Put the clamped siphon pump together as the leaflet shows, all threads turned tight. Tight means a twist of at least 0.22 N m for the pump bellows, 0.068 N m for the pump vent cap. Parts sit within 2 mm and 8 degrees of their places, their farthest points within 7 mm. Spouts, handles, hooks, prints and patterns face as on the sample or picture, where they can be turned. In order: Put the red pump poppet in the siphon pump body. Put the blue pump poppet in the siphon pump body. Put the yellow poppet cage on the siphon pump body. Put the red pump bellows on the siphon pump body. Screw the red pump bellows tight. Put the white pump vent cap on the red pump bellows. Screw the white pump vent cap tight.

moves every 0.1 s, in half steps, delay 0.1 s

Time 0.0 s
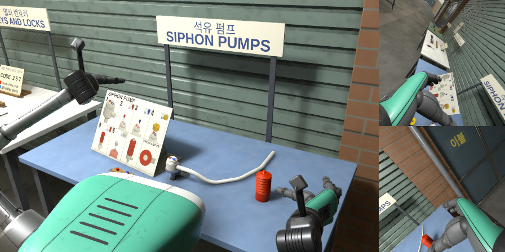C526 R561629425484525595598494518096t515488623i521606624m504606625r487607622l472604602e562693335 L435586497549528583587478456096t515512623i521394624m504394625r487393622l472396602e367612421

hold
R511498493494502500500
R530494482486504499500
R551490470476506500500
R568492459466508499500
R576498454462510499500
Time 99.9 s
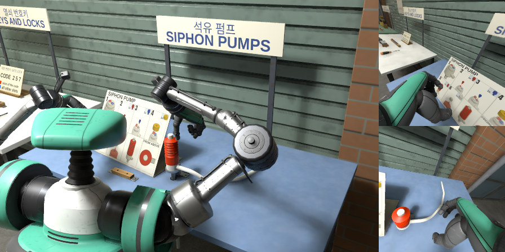C526 R492639513483597515588508547045t515517625i524576625m506577625r490541566l478540559e535610437 L397635558563571531544500410034t515487625i515419626m506457574r490460566l479461559e315656502

R514498479504490502500
R505498492
hold
hold
hold
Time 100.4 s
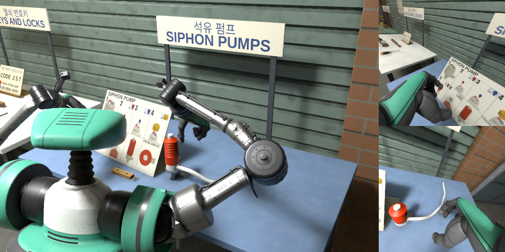C526 R494639509480597516585508552045t515517625i524576625m506577625r490541567l479539560e540616430 L397635558563571531545500410034t515487625i515419626m506457574r490460566l479461559e315656502

hold
hold
hold
hold
hold
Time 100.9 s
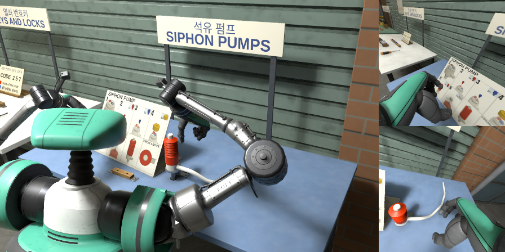C526 R494639509480597516585509552045t515517625i524576625m506577625r490541567l479539560e540616430 L397635558563571531545500410034t515487625i515419626m506457574r490460566l479461559e315656502

hold
hold
hold
hold
hold
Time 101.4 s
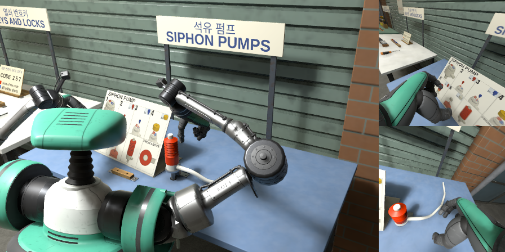C526 R494639509480597516585509552045t515517625i524576625m506577625r490541567l479539560e540616430 L397635558563571531545500410034t515487625i515419626m506457574r490460566l479461559e315656502

done
